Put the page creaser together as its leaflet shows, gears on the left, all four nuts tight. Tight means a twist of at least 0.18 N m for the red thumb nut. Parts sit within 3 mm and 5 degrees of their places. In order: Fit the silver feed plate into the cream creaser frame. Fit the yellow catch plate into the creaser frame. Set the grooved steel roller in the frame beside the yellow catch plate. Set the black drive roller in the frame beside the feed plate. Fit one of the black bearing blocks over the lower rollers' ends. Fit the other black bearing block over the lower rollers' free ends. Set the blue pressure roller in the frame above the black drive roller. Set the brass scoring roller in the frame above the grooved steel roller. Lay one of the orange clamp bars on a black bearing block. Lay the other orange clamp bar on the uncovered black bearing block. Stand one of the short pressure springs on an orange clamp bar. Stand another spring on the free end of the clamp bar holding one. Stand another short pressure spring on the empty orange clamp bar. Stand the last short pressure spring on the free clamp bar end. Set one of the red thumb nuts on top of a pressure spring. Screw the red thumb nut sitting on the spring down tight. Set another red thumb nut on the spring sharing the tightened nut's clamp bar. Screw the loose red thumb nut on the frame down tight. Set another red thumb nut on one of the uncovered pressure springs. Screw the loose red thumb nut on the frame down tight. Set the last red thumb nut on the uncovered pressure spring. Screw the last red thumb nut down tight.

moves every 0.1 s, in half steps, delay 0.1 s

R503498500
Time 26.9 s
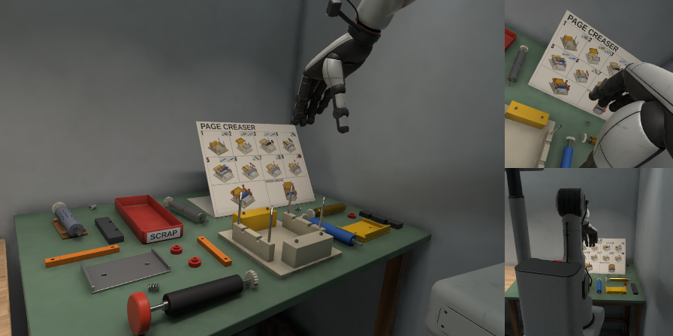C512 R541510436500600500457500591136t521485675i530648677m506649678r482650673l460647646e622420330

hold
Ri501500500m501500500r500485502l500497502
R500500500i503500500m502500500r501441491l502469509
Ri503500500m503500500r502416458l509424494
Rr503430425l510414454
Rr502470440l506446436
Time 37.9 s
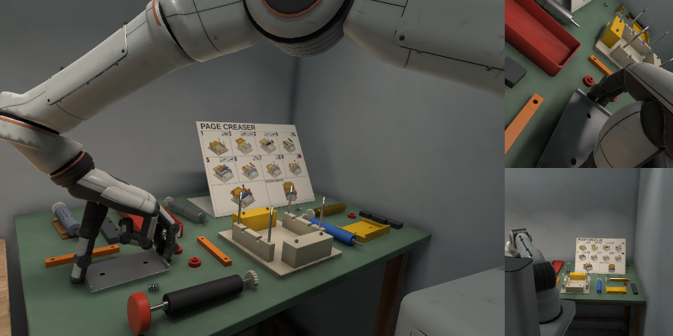C512 R447580390505600497579498561135t521487676i534643678m509644677r486558581l469558574e511475337

R532444482
R558448464
R576454455m500480501r500502499
R587458451
R592460453
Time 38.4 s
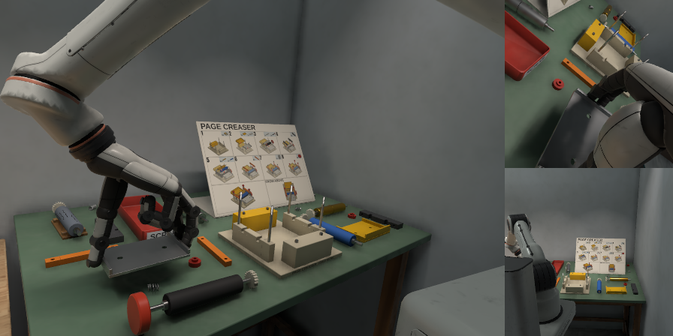C512 R460568382503600497579499562135t521487676i534643678m509644678r486561580l469559572e519454333

R594462457
R598466462
R600468466
R603470471
R601470477
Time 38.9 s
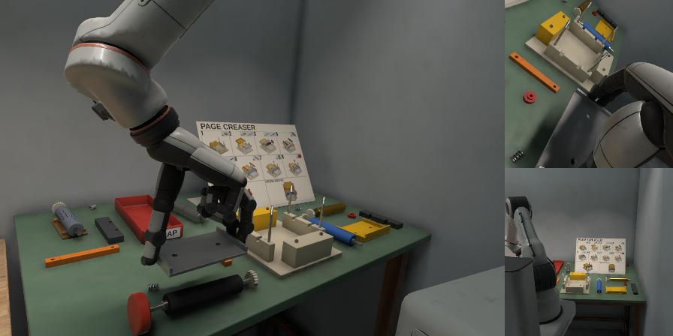C512 R486559372503600497579500562135t521487676i534643678m509644678r486561579l469559572e536431326

R604474484
R604476490
R606480497
R608482505
R605486515
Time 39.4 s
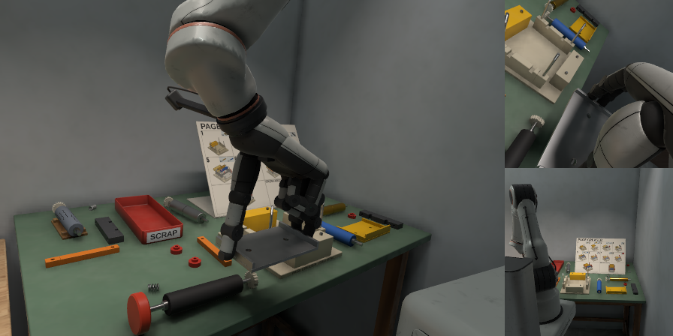C512 R514553368503600496579500562135t521487676i534643678m509644678r486561579l469559572e557417321

R604490525
R598494541
R589500554
R572508574
R551514588
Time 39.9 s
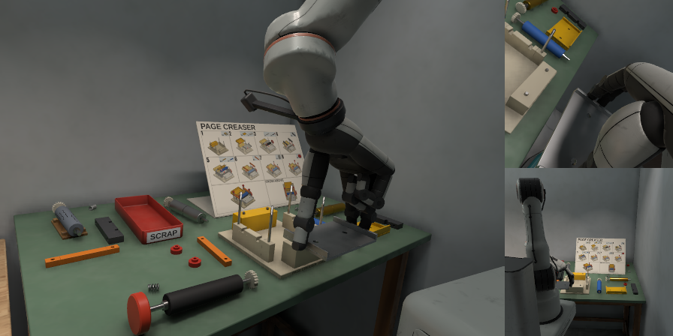C512 R541552378503600495579501562135t521487676i534643678m509644678r486561579l469559572e574411320

R521518597
R494522599
R473524596
R463524590
R468526564
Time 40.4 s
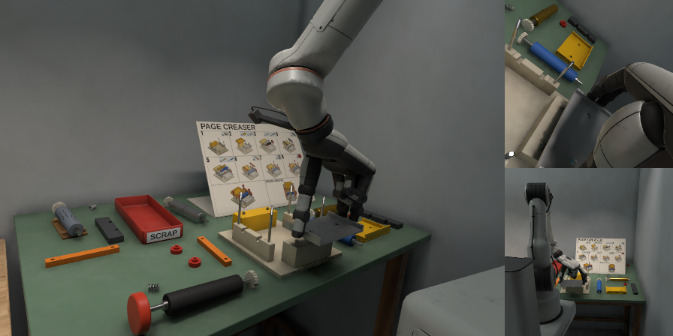C512 R542558404504600495579500561135t521487676i534643678m509644678r486561579l469559572e567416333

R481530534
R492520514
hold
R502498501
hold
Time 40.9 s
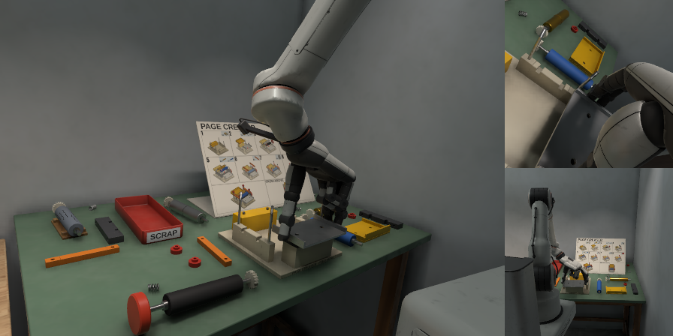C512 R538564411505600496579499561135t521487676i534643678m509644678r486561579l469559572e560421341

R503498500502500501500
hold
R501498498
R502502501
R503506502497502500500
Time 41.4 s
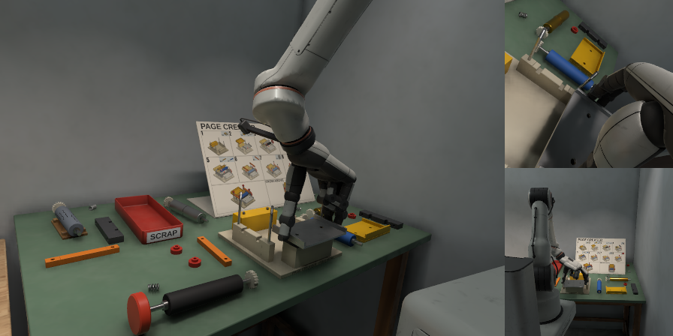C512 R538564411504600497579499561135t521487676i534643678m509644678r486561579l469559572e560421341

R503506502
R503504500497500500500
R503502500
R503502500500500500500
R501502498
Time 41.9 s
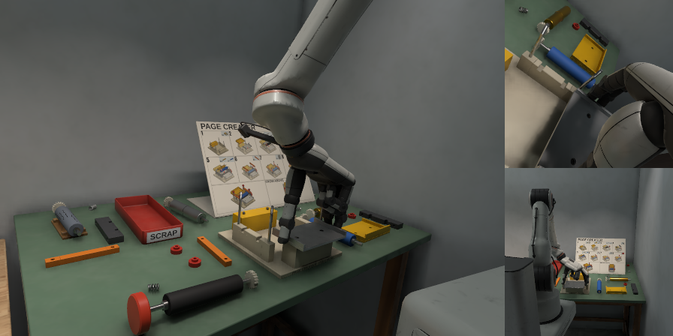C512 R538566412504600494579500561135t521487676i534643678m509644678r486561579l469559572e559422343

R501502498
R503502500t501543505i499475503m499480501
R503502500
hold
R501500498
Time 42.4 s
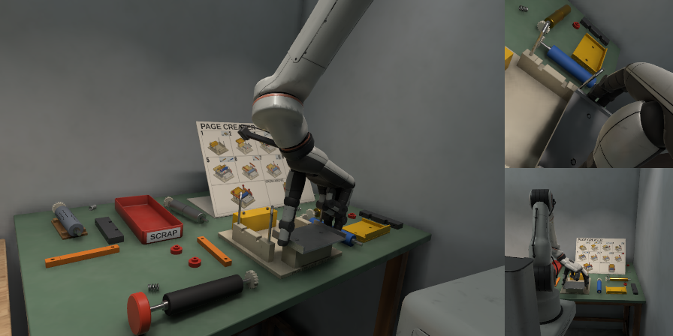C512 R538567411504600495580500561135t521487676i534643678m509643678r486561579l469559572e558423344

R501502498
R501502498
R501498498
hold
R503498500
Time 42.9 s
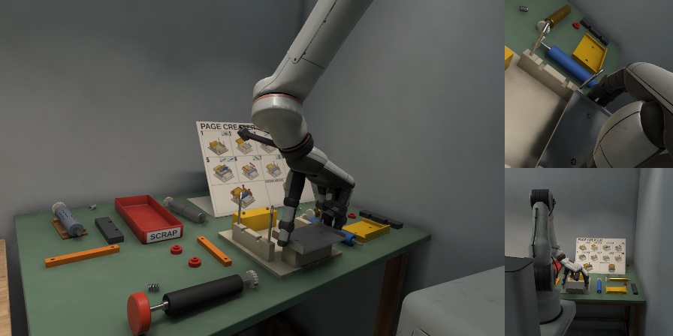C512 R538567411504600495580500561135t521487676i534643677m508643678r486561579l469559572e558423344

hold
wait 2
R501500498t500530505i500483503m500486501
Rt500508502i500495501m500496500
Rt500499500i500501500m500501500
Rt500499500i500501500m500501500
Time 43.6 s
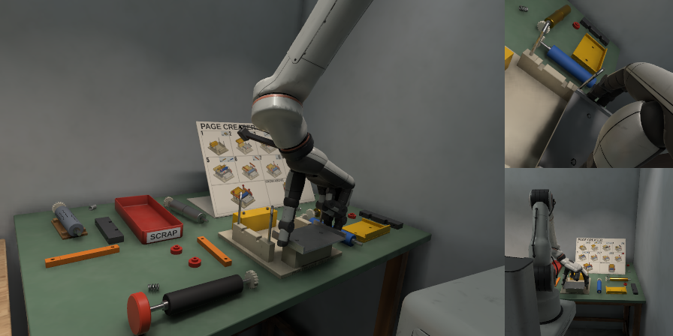C512 R538567411505600495580500561136t521486676i534644677m509644678r486561579l469559572e558423344

Rt500499499i500502500m500502500
Rt500499499i500502500m500502500
Ri500502500m500504500
Ri500502500m500503500
R503498500
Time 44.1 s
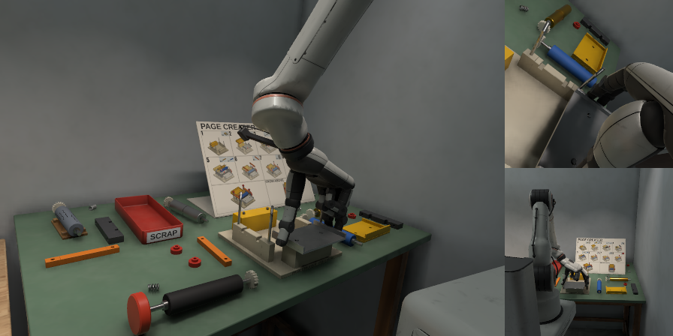C512 R538567411504600495580500561136t521483674i534648677m509648678r486561579l469559572e558423344

hold
Rt500500501
hold
hold
hold
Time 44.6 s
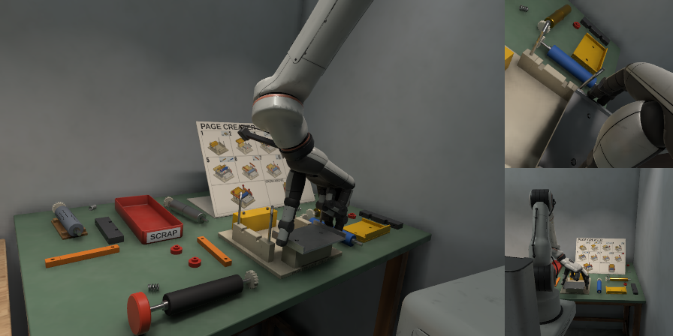C512 R538567411504600495580500561136t521483675i534649677m509649678r486561579l469559572e558423344

Rr501500500l499500500
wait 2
R501490498r499500500l501500500
R501480498
R501466498i499501499r499499502l501500503
R505456496t500501500i499500500r500497509l501497507
R524444483r500499507l502495506
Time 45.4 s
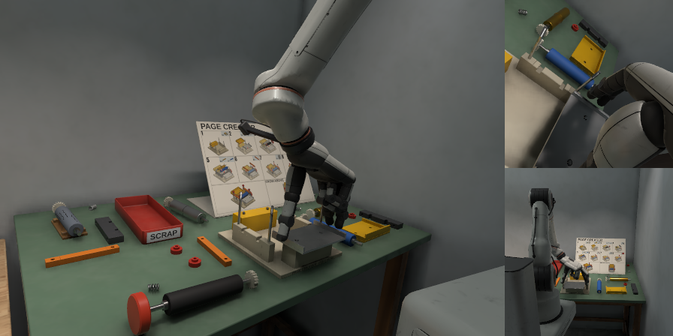C512 R538563411504600495579500561136t521483675i534649677m509649678r486561580l468559572e560421342

R547442466r500499504l501499505
R575452472r500497505l500501504
R595468495501498498500r500497505l500500505
R599486526
R595496551r500500502l501500502
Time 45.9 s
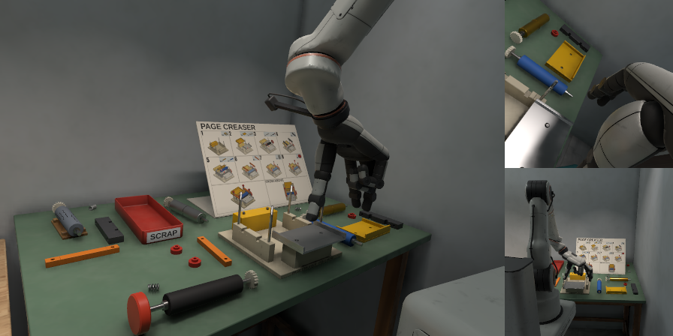C512 R553551407504600496579500561136t521484675i534649677m509649678r486556591l469556582e575413330

R587506568r500501502l501500501
R579514577
R569522581502500497500
R564528588
R554534590504498498500
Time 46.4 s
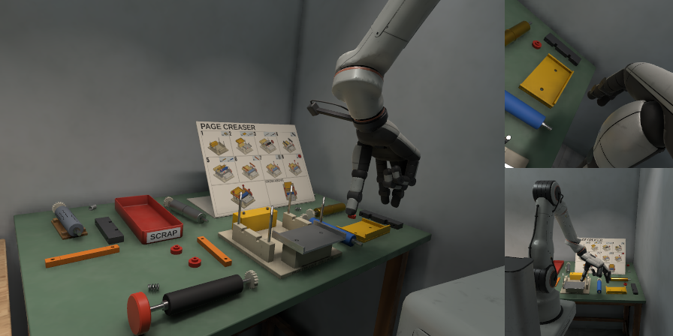C512 R575553425504600494579501562136t521484675i534649677m509649678r486557593l470556584e580414338

R546538591
R537546592
R530552592
R521554587
R515552582
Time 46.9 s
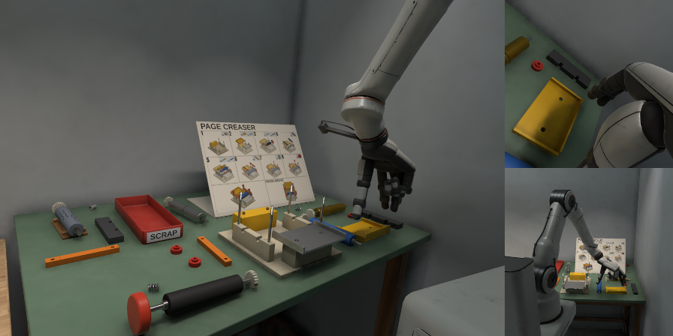C512 R587565449504600494578501563136t521484675i534649677m509649678r486557593l470556584e580425359

R508544565506500499500
R504532544
R501516521
hold
hold
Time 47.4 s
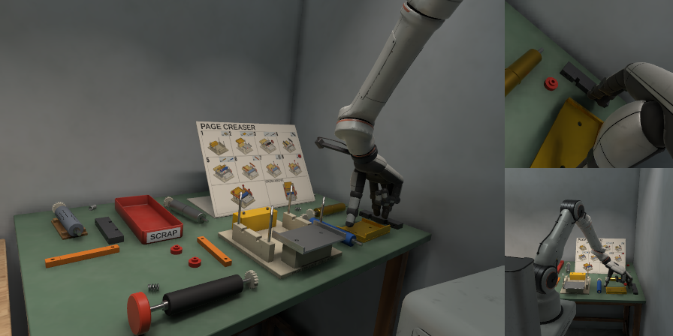C512 R590575464504600495578500563136t521484675i534649677m509649678r486557593l470556584e579436372

hold
hold
hold
R500500500
hold
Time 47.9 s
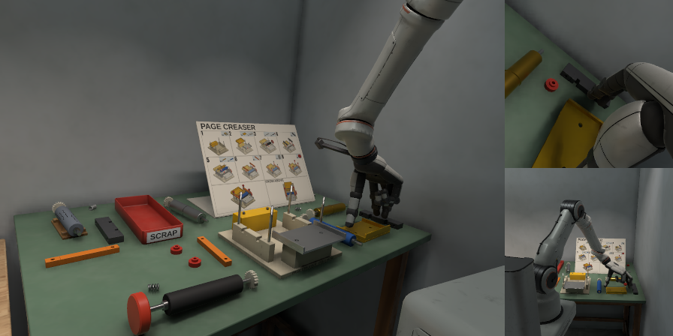C512 R590575465504600496578499563136t521484675i534649677m509649678r486557593l470556584e579436372

R498498499
hold
hold
hold
R500502497
R498506496500498500500
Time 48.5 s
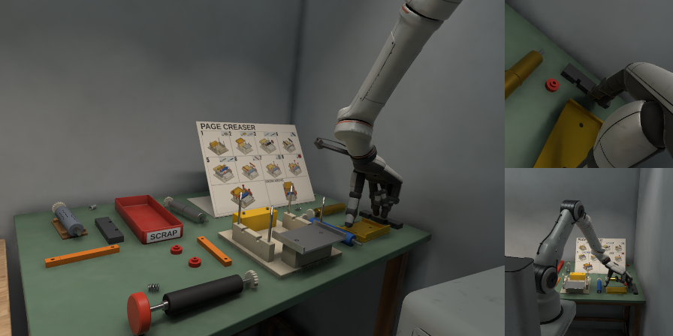C512 R590575465504600496578499563136t521484675i534649677m509649678r486557593l470556584e579436372

R498508493
R498508493
R498508493
R498508493
R498508493501498498500
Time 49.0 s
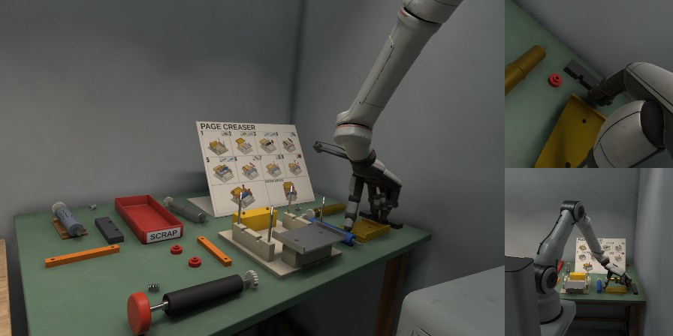C512 R589578463504600496577499563136t521484675i534649677m509649678r486557593l470556584e578437373

R499508494
R498508496
R498508496
R498508496
R501504496
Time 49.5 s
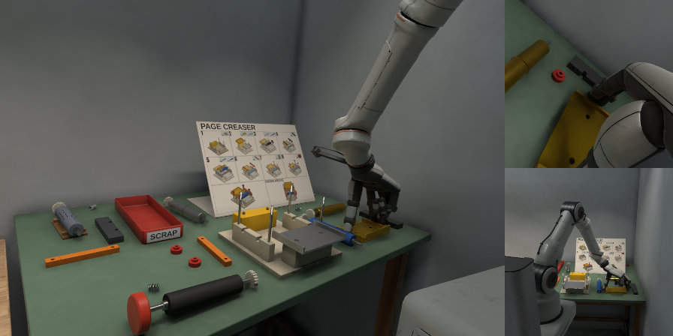C512 R588581462505600497577498564136t521484675i534649677m509649678r486557593l470556584e577438374

hold
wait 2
R501500498
R501504498
R500506497
R500506497
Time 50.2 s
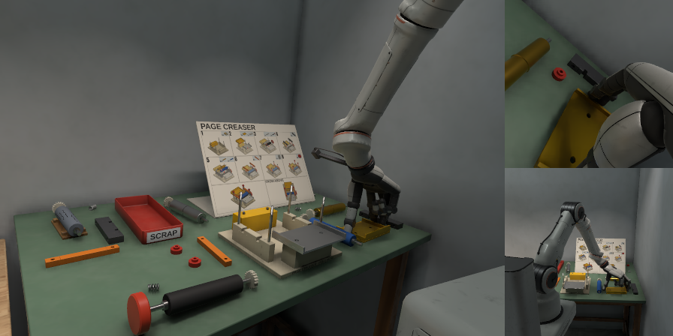C512 R588581462505600497577498564136t521484675i534649677m509649678r486557593l470556584e577438374

R501506498
R501506498
Rt501509502m500494500
Rm501488500
Rt501510503i500496501m501495501
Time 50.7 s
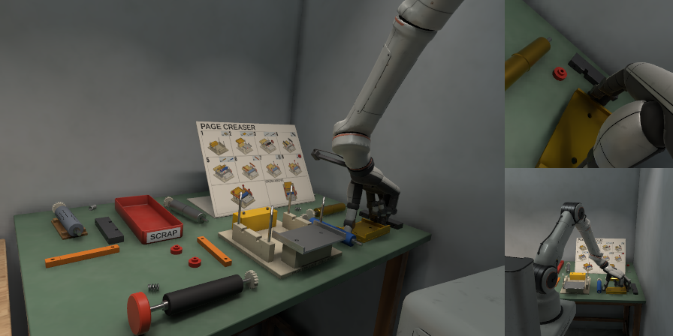C512 R588582462505600497577498564136t520484674i534649677m508649677r486557593l470556584e577439375

Rt501510504m500498502r500500498l500500499
Rt501511504i500496501r500501497l500500498
Rt501513504i500495502m500495501r500501497l500500497
Rt501514503i500495502r499501497l500501497
Rt501514503i500494502m500493501
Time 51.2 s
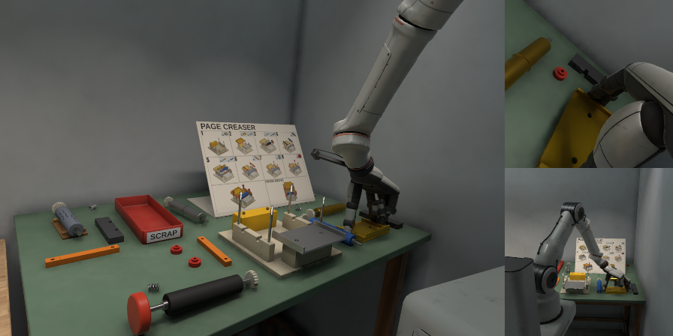C512 R588582462505600497577498564136t520486676i534648677m509647678r486558591l470556582e577439374

hold
R501496498t501515503i500492502m500493501r500500498l501500499
R501492498t501517504m500492501l501500498
R501480498t501517504i499492503m500492501
R502458497
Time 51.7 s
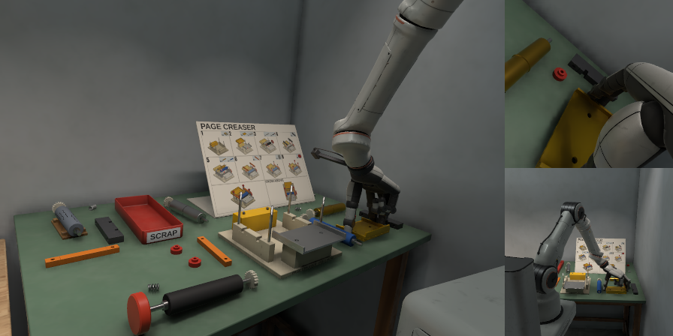C512 R588581462505600497577498564136t521488676i534647677m509646678r486558588l470557580e577438374

R512434497500494500500t500519503i499490503m500490500r500501499
R530416498500484500500
R544406496499474502500t500521504i500489503m500490501r500501498l500500499
R546406496499470502500t501523504m500490501
R542404498500466500500
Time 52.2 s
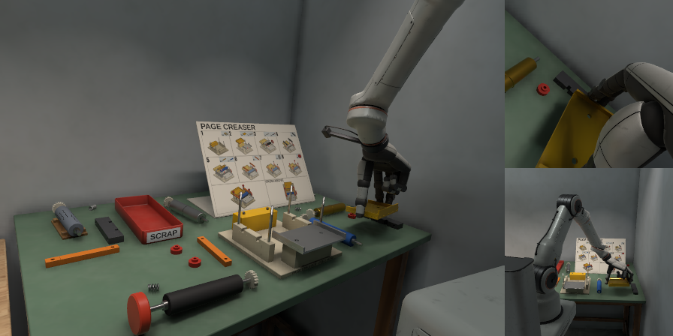C512 R594564462505600497569498572136t521487676i534646678m509645678r486559586l470557578e583427363

R533406500500464500500t501526505i499490503m500490501l501501499
R522412502500466500500t501527505m500489501r500500499
R510418503499466502500t501528505i499489503
R501426506499466502500
R494432508500466500500t501529504i499487503m500487500r500501499l500500499
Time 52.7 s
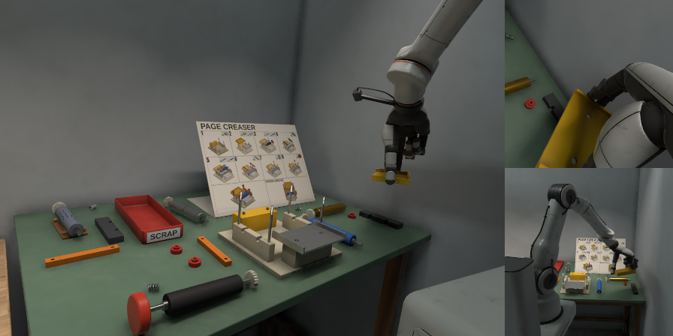C512 R601539462506600499541498591136t521488676i534646678m509645678r486559585l470558577e591416346

R485440506500468500500t501531504i499486503m500486500
R475442509500468503500
R470444509500468503500t501534505m500486501r499500499l501500499
R463448512499464502500
R455450513499462502500t501537505i499486504m500486501r500500498
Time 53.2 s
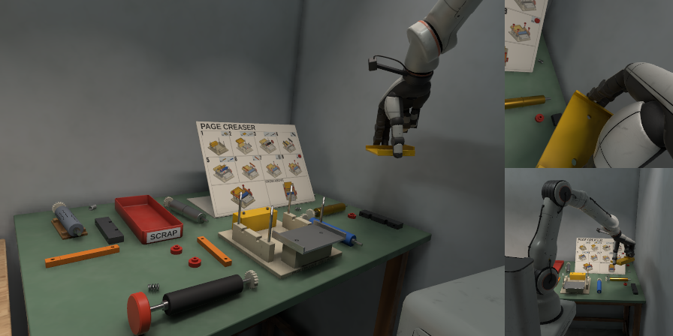C512 R597523465506600502511498599136t520487676i534645678m509644678r486560584l469558576e593413338

R446454514500462503500
R439460513500464503500t502539505i499485504m500485500l500501499
R435466512500464503500i499483504m500483500r500501499
R429468513499464504500t501539504i499482504m500482500l500501499
R426474513499464504500
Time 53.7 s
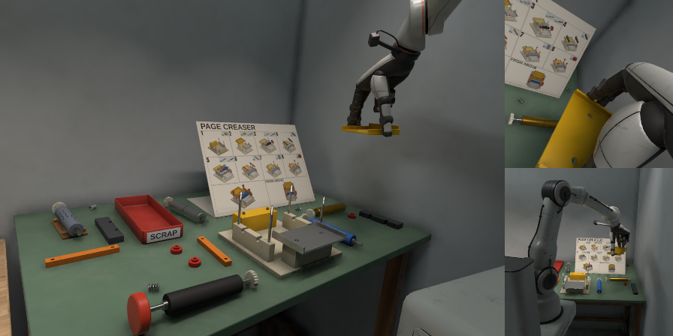C512 R582511470506600504476498597136t521488676i534646678m509645678r486560582l469558575e592413339

R425480512500464503500t501542504i499481504m500481500r499500499
R420484511499464502500
R419488510498462503500t502545504m500481500r500501498l500500499
R415494508499462504500
R417498509500464503500t502547504i499481504m500480500
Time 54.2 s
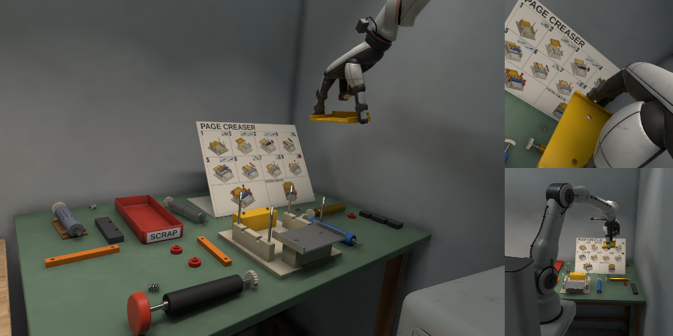C512 R561505474505600505443499582136t520487676i534645678m509644678r485560581l469559574e589417347

R417502506500464503500
R415506505499464504500
R415512502498464503500
R419516500499464502500
R420520499500462503500
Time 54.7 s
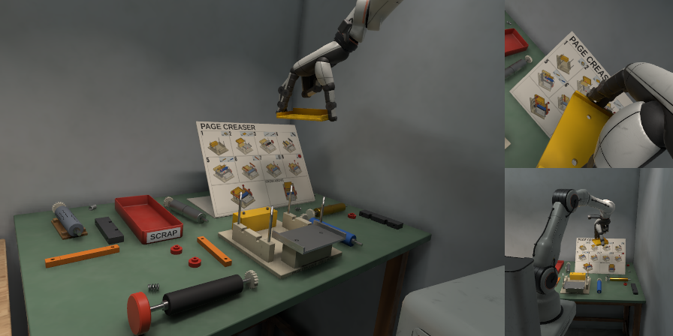C512 R539506477502600506419499558136t520487676i534645678m509644678r486561580l469559573e584423358

R424522497500462503500
R428526495499464502500
R431530492499464502500
R439534488500464503500t503547504l501501499
R443538486500464503500
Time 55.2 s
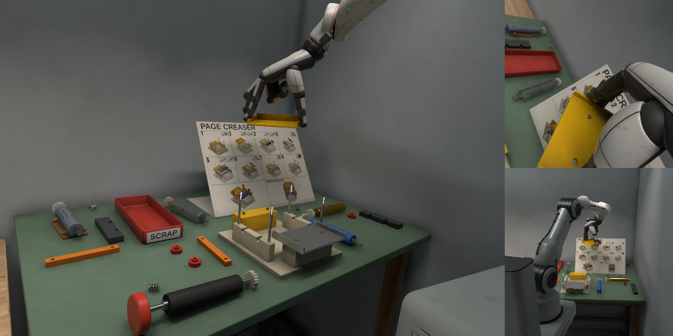C512 R518513477501600506403499525136t520487676i534645678m509644678r486561580l469559573e576435370

R449540483499466502500
R455544480499464502500
R464546475499464502500
R471550472499466502500
R477554467499464502500
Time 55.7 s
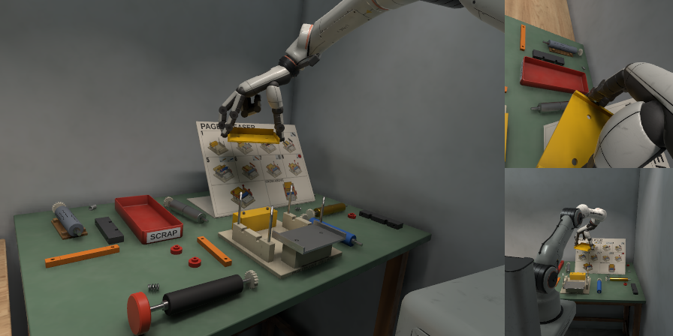C512 R504525473498600506400498490136t520487676i534645678m509644678r486561580l469560572e569448380

R487556465499464502500
R498558460500466500500
R506562454500464500500
R518566448500466500500t504546504i498481504r499500499
R530570442497468500500
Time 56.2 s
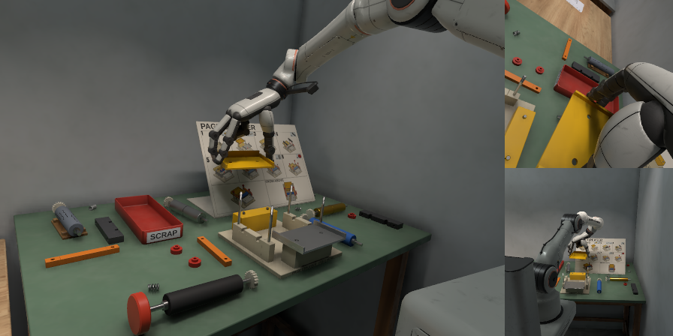C512 R500541463496600505410498457136t520487676i534645678m509644678r486561580l469560572e565456383

R538570441497476500500
R543568445498484499500
R534556460498490499500
R516540479
R507524491
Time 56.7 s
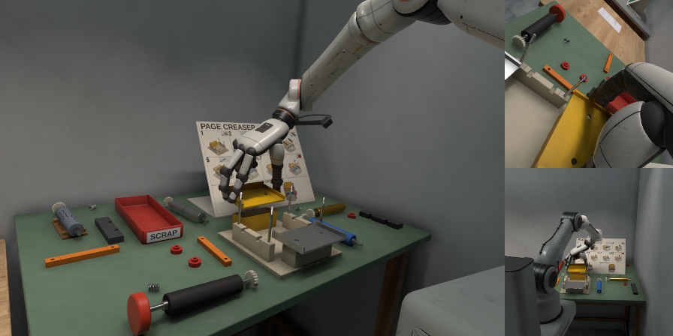C512 R509560449494600504421498439136t522487676i533645678m509643678r485561579l469560572e567453382

hold
Rt501546504
hold
hold
hold
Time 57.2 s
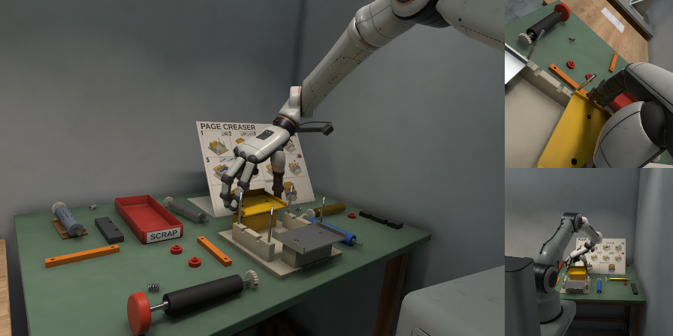C512 R509563447495600503421498439136t521487676i533645678m509643678r485561579l469560572e566453382

hold
R504498498
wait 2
R501496498
Rt500546504i499481504
hold
R501500498498500499500
R500500500497500498500
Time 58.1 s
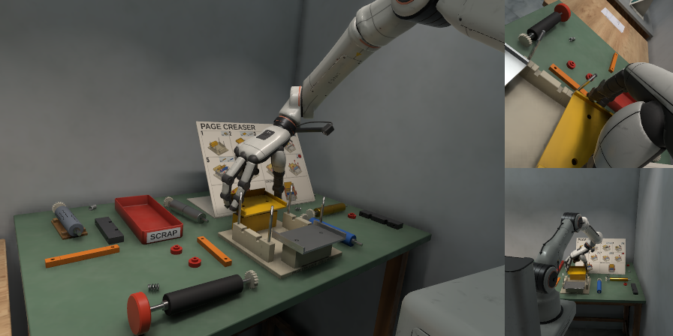C512 R510563447495600503421498439136t521487676i534645678m509644678r485561579l469560572e567453382

R500500500497500498500
R501500498496500499500
R503500500
R503502500498500499500
R503502500497500498500
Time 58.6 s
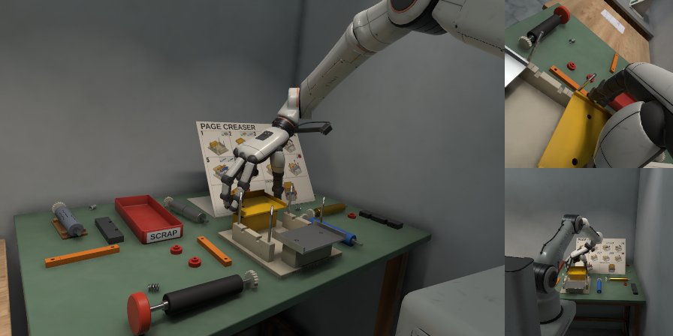C512 R510564447496600500421497439135t520487676i534645678m509644678r485561579l469560572e566456384

hold
R500500500496500499500
R500500500
R502500501497500498500
R503500500497500498500
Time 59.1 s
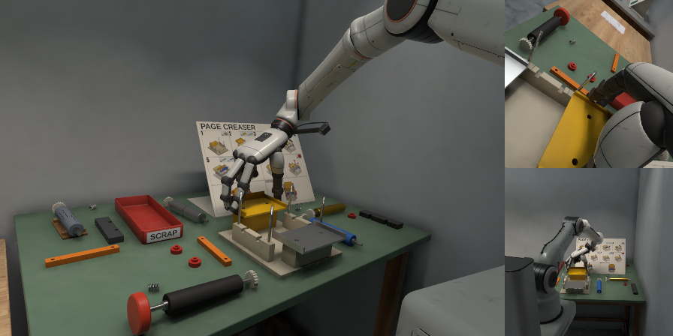C512 R510565448498600497421496439135t520487676i534645678m509644678r485561579l469560572e565459385

R501500498496500499500
R501500498
R502500501498500499500
R503502500497500498500
R501502498
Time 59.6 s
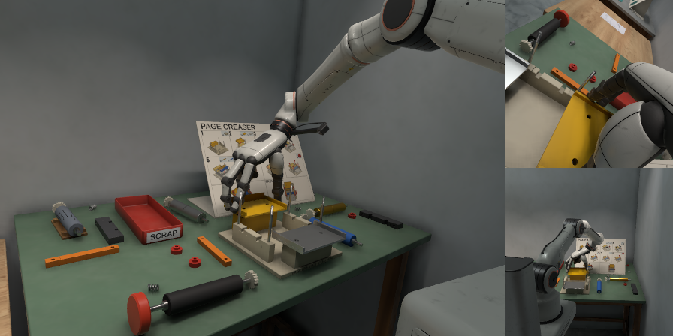C512 R510566448499600494421495439135t520487676i534645678m509644678r485561579l469560572e565462386

R501502498t503546504
R501500498
R501502498
hold
R501502498
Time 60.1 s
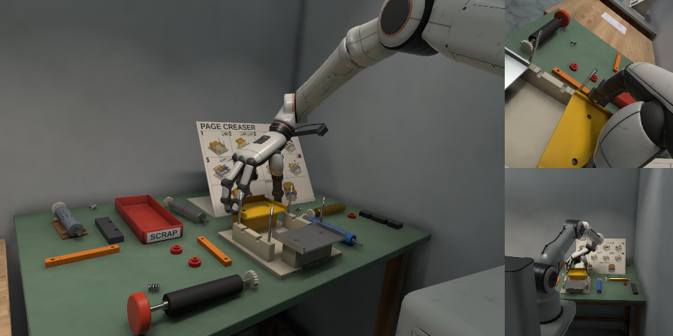C512 R510567448500600492421495439135t520487676i534645678m509644678r485561579l469560572e565464387

R501502498
R501502498
R501500498
R501502498
R501502498
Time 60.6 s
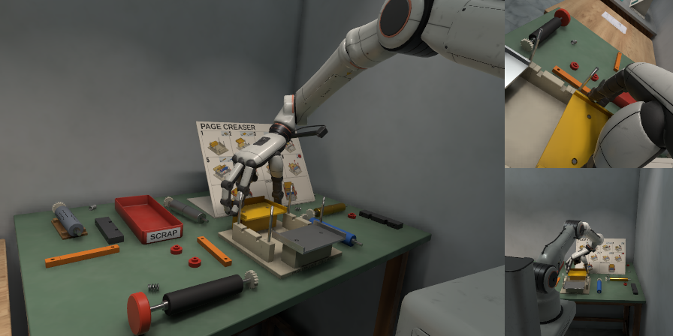C512 R510568448500600493421495439136t521487676i534645678m509644678r485561579l469560572e565464387

R501498498
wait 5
Rt501543505i499484504m500481501
Rt500521504i499492503m500491501
Rt500499500i500501500m500500501l500500501
Rm500501500l500500501
Rt500499500i500501500m500501500l501500500
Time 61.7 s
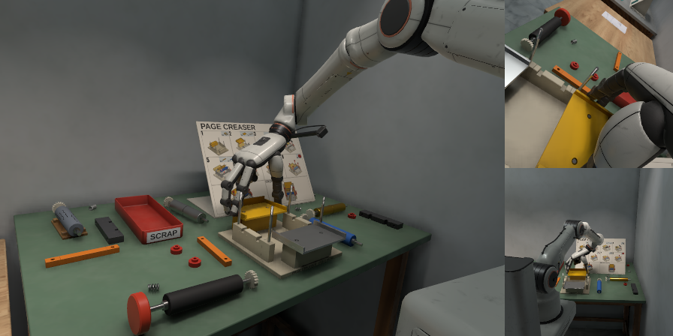C512 R510568448500600493421496439136t521486676i534646678m509645678r485561579l469560572e565464387

Rt500499500m500502500l501500500
Rt500499500m500503500
hold
Rt500499500
hold
Ri500501499
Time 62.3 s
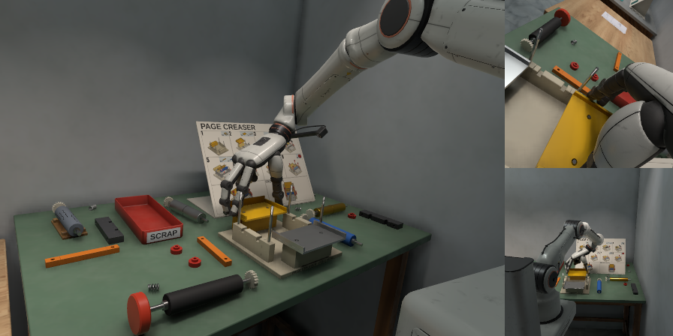C512 R510568448500600493421495439136t521483675i534646678m509648678r485561579l468560572e565464387

hold
Ri500502499r501500500l499500500
hold
Rt500501500i501504498
Rr499500500l501500500
Ri501505498
hold
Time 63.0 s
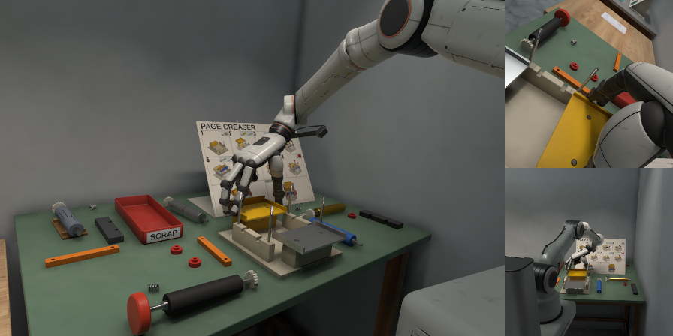C512 R510568448500600492421495439136t521483674i534645678m509648678r486561579l467560572e565464387

Ri500505498
Ri500505498
Ri500506498
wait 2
Rt500499500i500501499r500499502l501498503
Rt500500501r501496505l501498504
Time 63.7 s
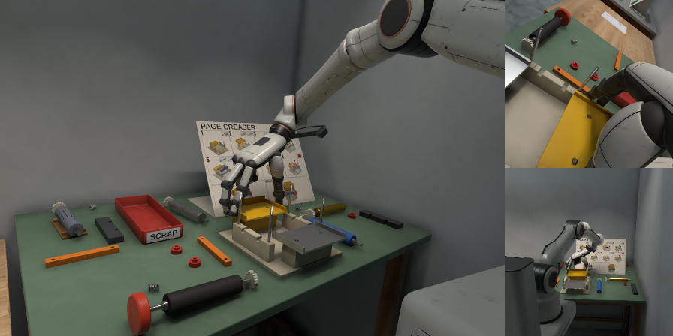C512 R510568448500600492421495439136t521483674i534649677m509648678r485561579l468560572e565464387

Ri500501500r500497509l502497508
hold
Ri500504499r500501505l501499505
Ri500501500r500500502
hold
Rr500500501
